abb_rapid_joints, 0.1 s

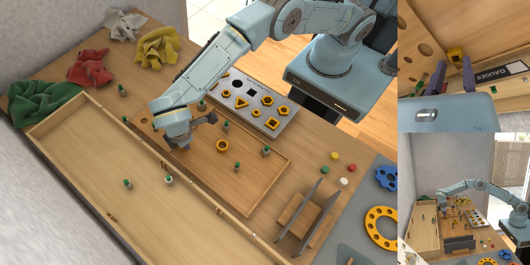R joints 15 57 10 56 -34 88 -20, 699 -124 52, -12 3 -99, 22 98 1, 34. Torso joints 455. Base. Camera 918 157 737, -35 -36 -87, -68 73 -3
MoveAbsJ [15.3,57.4,9.9,56.1,-33.7,88.2,-20.2], vmax, fine, tool0;
g_MoveTo 33.9;
Set_torso [455.4];
Set_base [0.0,0.0,0.0];

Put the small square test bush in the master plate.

MoveAbsJ [15.4,57.8,9.9,56.9,-33.2,86.7,-19.5], vmax, fine, tool0;
Set_base [0.0,0.2,0.0];
